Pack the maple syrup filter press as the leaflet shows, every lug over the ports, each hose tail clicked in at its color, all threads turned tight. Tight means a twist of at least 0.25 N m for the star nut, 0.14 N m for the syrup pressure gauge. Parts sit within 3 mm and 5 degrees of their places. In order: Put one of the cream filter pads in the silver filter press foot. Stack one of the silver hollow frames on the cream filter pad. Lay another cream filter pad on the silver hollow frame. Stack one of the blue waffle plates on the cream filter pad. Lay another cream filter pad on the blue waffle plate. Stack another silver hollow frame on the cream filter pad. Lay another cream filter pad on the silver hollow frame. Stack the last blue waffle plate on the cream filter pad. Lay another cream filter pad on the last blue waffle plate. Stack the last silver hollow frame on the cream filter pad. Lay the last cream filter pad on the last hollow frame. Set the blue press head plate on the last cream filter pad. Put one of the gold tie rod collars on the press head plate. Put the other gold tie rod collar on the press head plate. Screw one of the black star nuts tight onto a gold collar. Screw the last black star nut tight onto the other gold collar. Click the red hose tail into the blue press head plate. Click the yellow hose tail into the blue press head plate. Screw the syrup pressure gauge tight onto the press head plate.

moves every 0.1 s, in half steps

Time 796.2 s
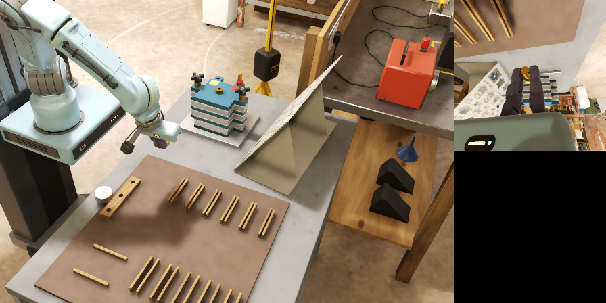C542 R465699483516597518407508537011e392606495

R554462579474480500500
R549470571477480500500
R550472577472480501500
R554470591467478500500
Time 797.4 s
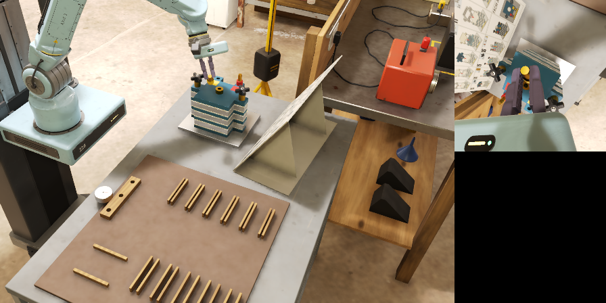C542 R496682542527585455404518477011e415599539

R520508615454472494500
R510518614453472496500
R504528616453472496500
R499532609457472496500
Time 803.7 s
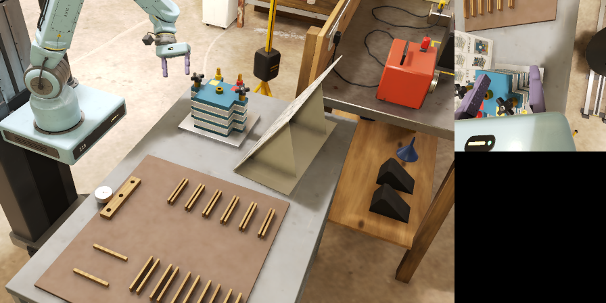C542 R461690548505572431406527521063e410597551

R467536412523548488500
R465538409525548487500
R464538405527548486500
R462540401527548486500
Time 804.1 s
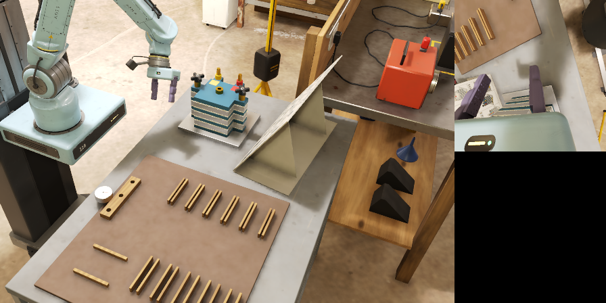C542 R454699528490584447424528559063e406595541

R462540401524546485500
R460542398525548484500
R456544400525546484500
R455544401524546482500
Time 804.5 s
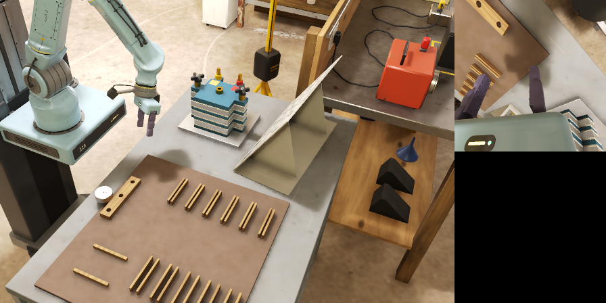C542 R445708506485594469454521586063e403596529

R451544399522548482500e482514422
R448542401522548482500
R445542405519548481500
R446540409516546481500
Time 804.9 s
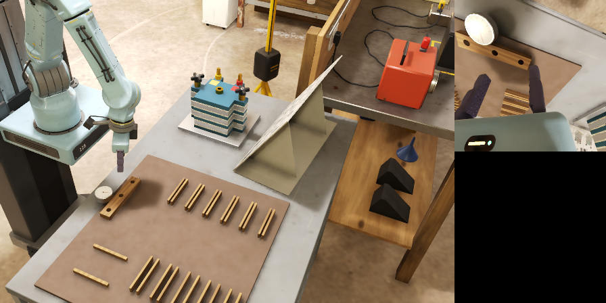C542 R433718483491599490491509599063e398600511

R451534422514540484500
R460526440511530488500
R478516469505518492500
R490506487
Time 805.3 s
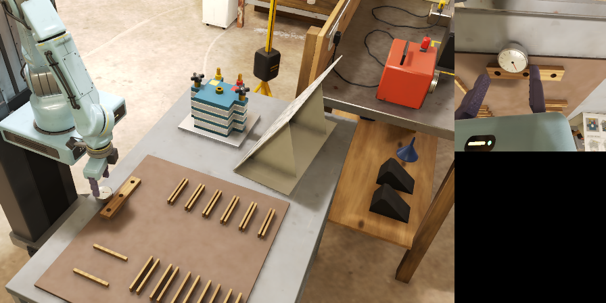C542 R425724470500600500515500599063e391604498

hold
hold
hold
hold
R504508500500508500500
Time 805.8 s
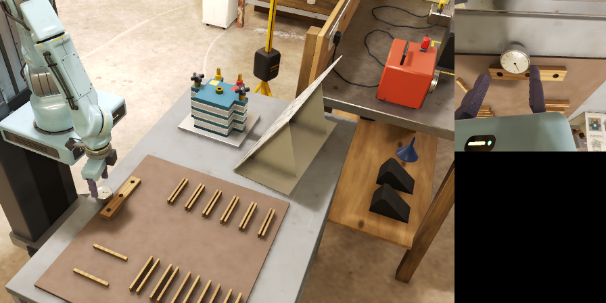C542 R425724470500600499516501599063e391604498

R506514499502518499500
R509520499502526499500
R511524498500530500500
R511528498498524501500
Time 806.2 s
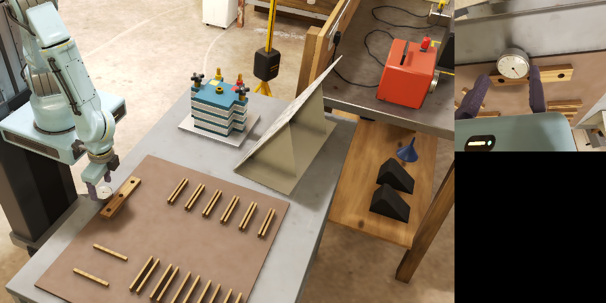C542 R427728470500600500533500594063e395606496

R506530499500516500500
R502530499500508500500
R500528500
R501516502
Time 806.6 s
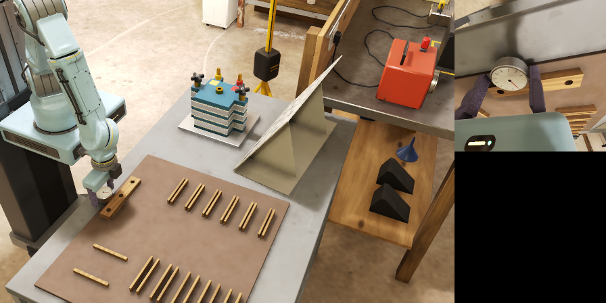C542 R427735470500600500540500591063e400610493

R500504500500500500500
hold
hold
R500500500500500500460
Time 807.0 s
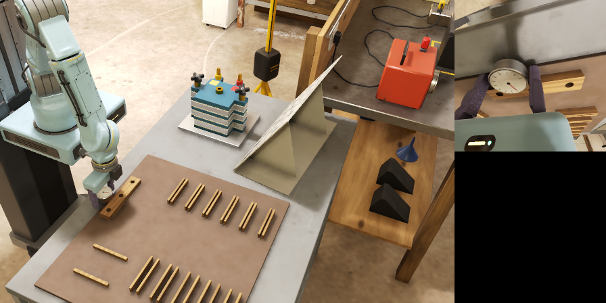C542 R427735470500600500540500591063e401611492

R500500500500500500460
R500500500500500500460
R500500500500500500460
R500500500500500500490
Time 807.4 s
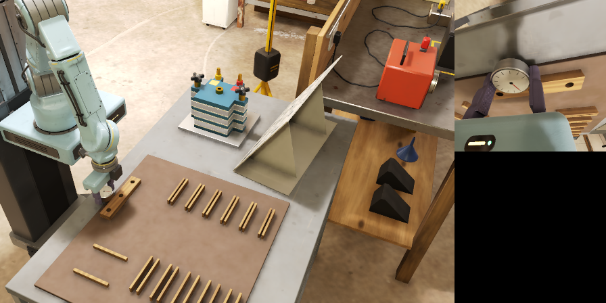C542 R427735469500600500541500591049e401611492

R500500500500500500490
R500484500500500500490
R501454502500498500500
R508432509498492501500
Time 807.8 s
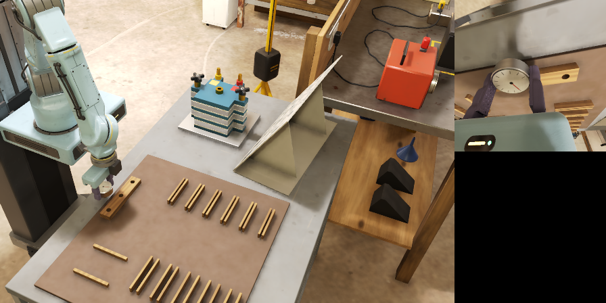C542 R428729470500600500539500592049e398608495

R519428519498484504500
R532422529496474505500
R543412539494464506500
R552406550495454508500
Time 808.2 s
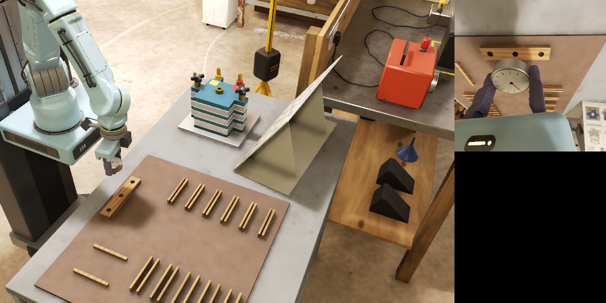C542 R436710477496600495517505598049e394599509

R557410557497444507500
R561422561498434504500
R565438566498426504500
R565450566499422506500
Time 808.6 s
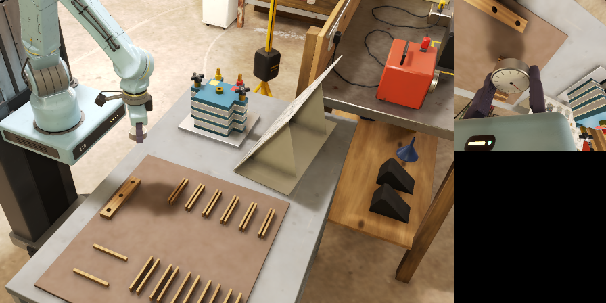C542 R449694491496600491465507593049e391594521

R565456566500420504500
R565462566501420502500
R562472565503422501500
R561480563503422501500e518506491
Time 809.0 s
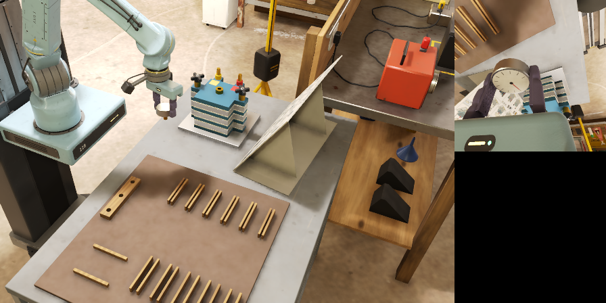C542 R463687506500600491417505556049e394594525

R559486565503420501500e523510483
R558490563504422502500
R559492565504422502500
R559494565503420501500
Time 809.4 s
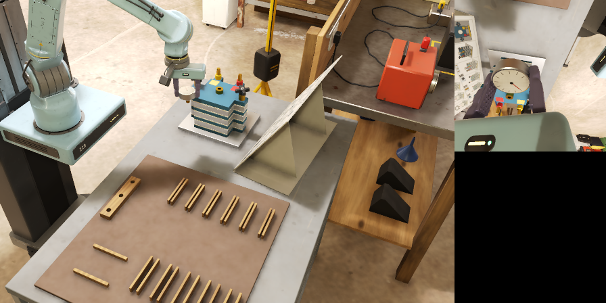C542 R476684521503600494400503498048e400597521

R556496564503420501500
R556502564504422502500
R559510565504422502500
R558516563502422503500
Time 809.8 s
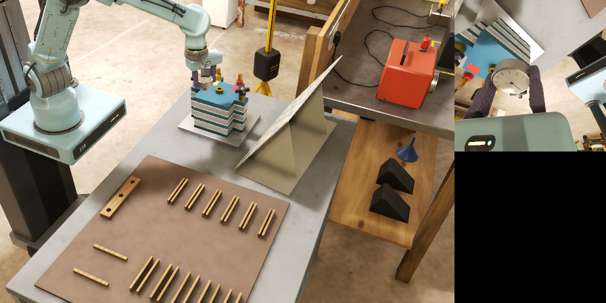C542 R489686535503600498419502441048e412603517

R556518564500422504500
R552520557500430504500
R544518548502440503500
R532514537501454502500
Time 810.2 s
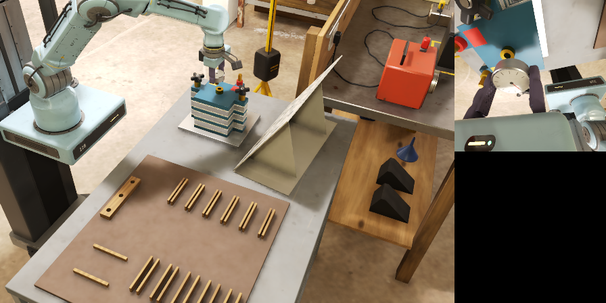C542 R500690547500600500458500409048e427612516

R522510524501470502500
R512504511500484500500
R502502503
hold
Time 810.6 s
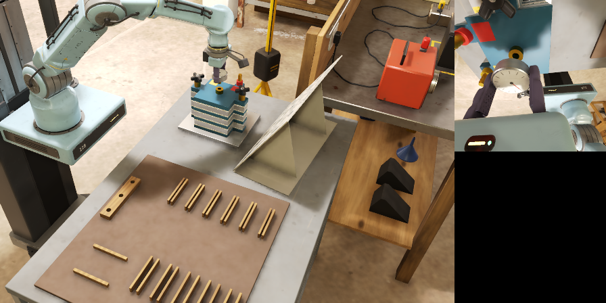C542 R502691549500600500468500405048e431615517

R500498500
hold
R500506500
R501518502
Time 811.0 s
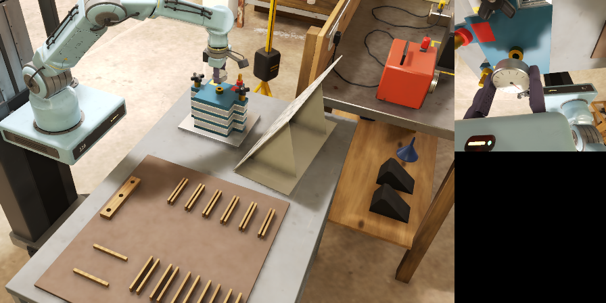C542 R502692549500600500468500405048e431615517

R501522502
R501516502
R500510500
R500510500
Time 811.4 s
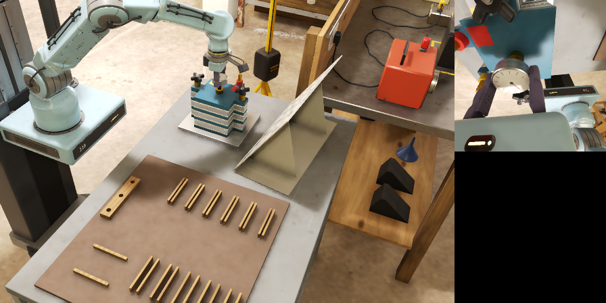C542 R502695550500600500468500405048e432617516

R500512500
R500512500
R500508500
hold
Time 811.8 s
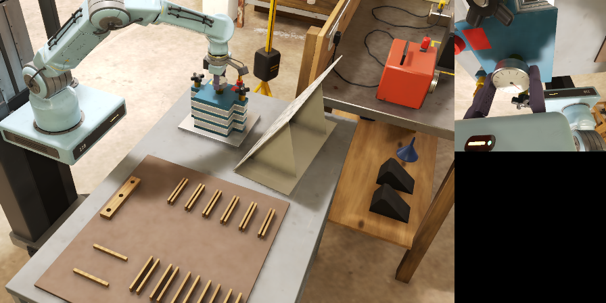C542 R502698549500600500468500405048e433617516

hold
hold
R500504500
R500510500
hold
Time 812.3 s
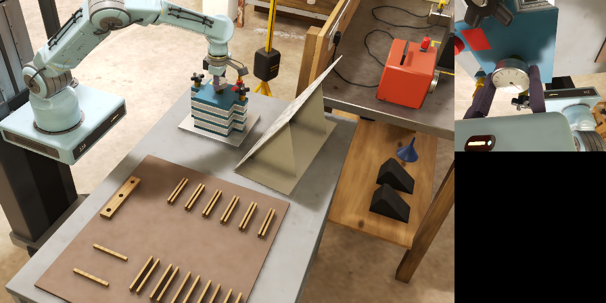C542 R502698550500600500468500405048e433618516

hold
R493504504501542502500e494486520
R486504508503584501500
R487502513502598499500
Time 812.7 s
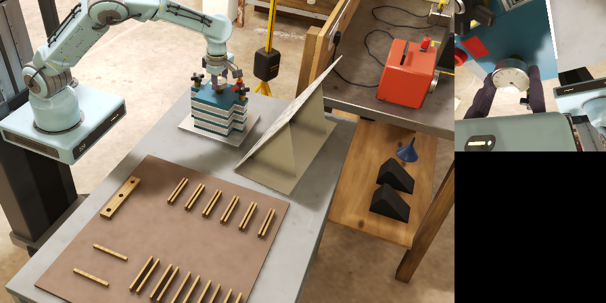C542 R500698551500600500440500420048e432615520

R489502516500598500500
R493502519500602500500
R496502519502602499500
R501502521502602499500
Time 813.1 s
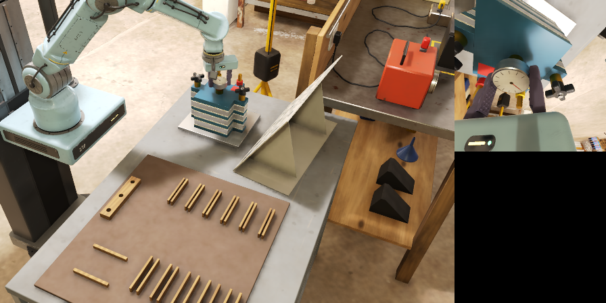C542 R498698554500600500401500484048e430611527

R505502520500604500500
R509502518500604500500
R513502518500604500500
R517502516500606500500
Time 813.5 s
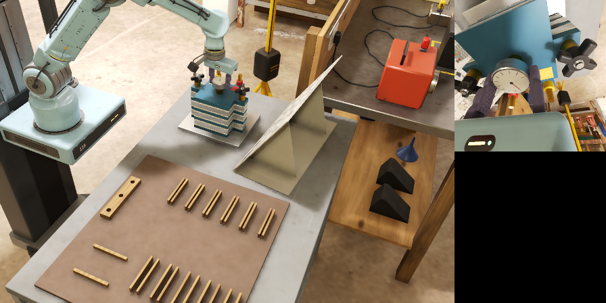C542 R499698559500600500420499559048e431610536

R521502511500608500500
R523502507500608500500
R524502501500608500500
R524502497500612500500
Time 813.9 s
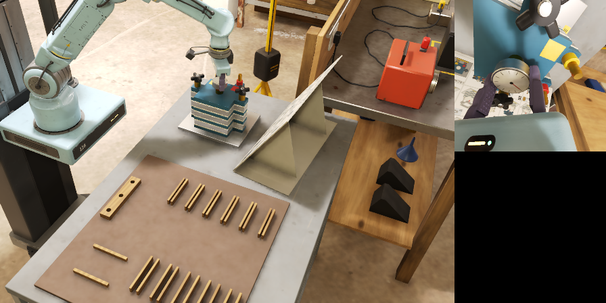C542 R503698561500600500489500599048e433611543

R525502491500614500500
R523502488500612500500
R520502483500614500500
R515502479500614500500
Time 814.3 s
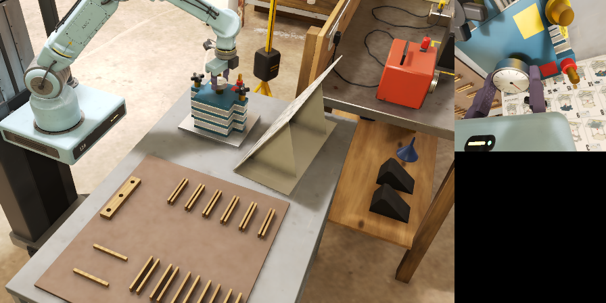C542 R508698560500600500569500572048e435612550

R511504476500614500500e508508516
R507504474500612500500e504506514
R502504473500614500500e502502518
R496504474500614500500
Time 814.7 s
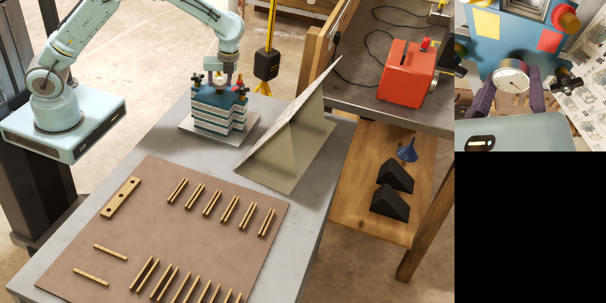C542 R510698555500600500600500493048e436613554

R491504475500614500500
R486504478500614500500
R484504482500612500500
R479504485500614500500
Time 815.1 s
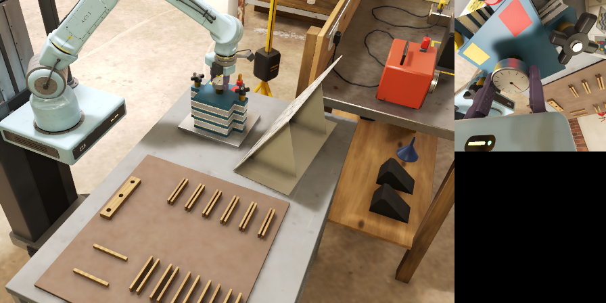C542 R507698551500600500559500419048e434613560

R478504490500614500500
R478504495501612502500
R478504499501602502500
R483504503501590502500
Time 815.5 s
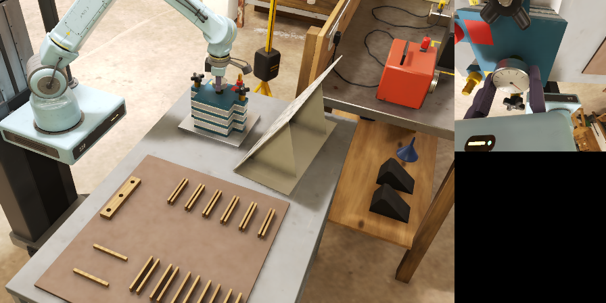C542 R503698550501600500480500402048e431612568

R486502504501578502500
R492502503500546500500
hold
hold
